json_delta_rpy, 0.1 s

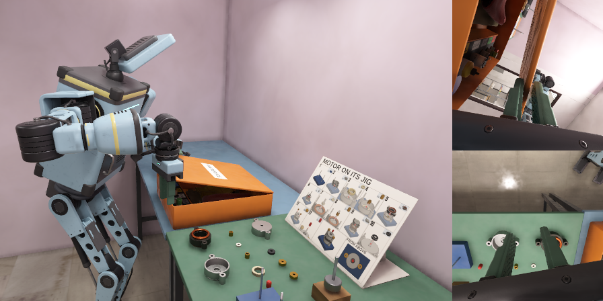R 424 -455 246, 0 -1 -100, -64 77 0, 36. L 317 145 182, 46 -89 0, 22 12 97, 13. Base. Camera 660 -1285 642, -8 96 -28, 99 10 5

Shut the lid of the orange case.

{"left": {"position": {"x": -1.7, "y": -0.9, "z": -9.4}, "rotation": {"roll": 0.7, "pitch": -1.4, "yaw": 0.0}}}
